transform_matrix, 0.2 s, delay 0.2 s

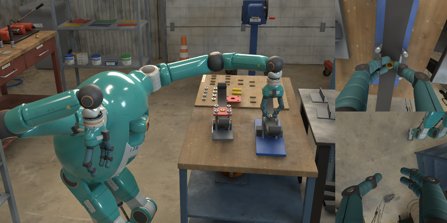R 267 -460 233, 0 0 -100, 0 100 0, 40, tips 0 -29 145, 12 28 146, -12 28 146. L 631 350 119, 0 1 -100, 94 35 0, 6, tips 0 12 145, 12 -9 147, -12 -13 146. Base. Camera 917 -1311 886, -40 82 -41, 91 42 -4
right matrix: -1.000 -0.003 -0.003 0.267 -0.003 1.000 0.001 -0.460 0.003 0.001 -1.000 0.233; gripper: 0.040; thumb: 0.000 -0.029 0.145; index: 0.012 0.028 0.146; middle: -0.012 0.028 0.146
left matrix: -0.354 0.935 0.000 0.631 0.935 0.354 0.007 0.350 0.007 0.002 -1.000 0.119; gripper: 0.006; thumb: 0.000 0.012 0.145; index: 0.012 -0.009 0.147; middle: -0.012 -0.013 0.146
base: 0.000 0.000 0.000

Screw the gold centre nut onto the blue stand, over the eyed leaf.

right gripper: 0.041; middle: -0.012 0.027 0.146
left matrix: 0.461 0.887 -0.002 0.630 0.887 -0.461 0.006 0.348 0.005 -0.004 -1.000 0.118; gripper: 0.000; thumb: 0.000 -0.003 0.139; index: 0.012 0.003 0.142; middle: -0.012 -0.003 0.142
